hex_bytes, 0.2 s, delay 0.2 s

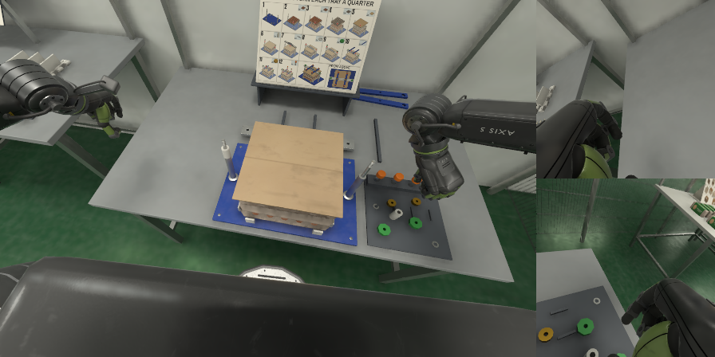R 415 483 259, 18 98 11, 50 0 -87, 23, tips 15 20 124, 15 73 126, 7 44 74, -10 40 66, -21 39 59. L -400 418 413, 0 100 0, 24 0 -97, 28, tips 16 -17 106, 16 -76 107, 6 -44 75, -10 -40 67, -21 -39 60. Base. Camera 1411, 0 86 51, 100 0 0

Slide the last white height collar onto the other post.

7847F7A508888025DFC1D8008008008008008008008008008008008008008008008007FA803800800800B79800800800800800800800800800800800800800800800800800800
